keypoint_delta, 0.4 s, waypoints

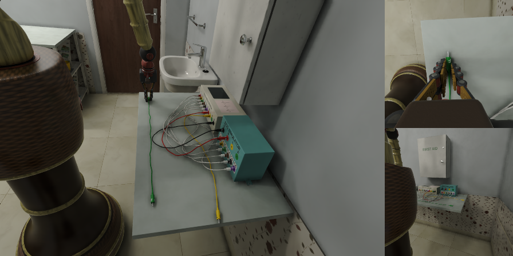R -198 582 1044, -3 99 14, 98 0 19, 10. Base. Camera 604, 7 60 80, 99 -11 0

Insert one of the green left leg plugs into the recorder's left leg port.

R531442468517500507497499496 B501500500
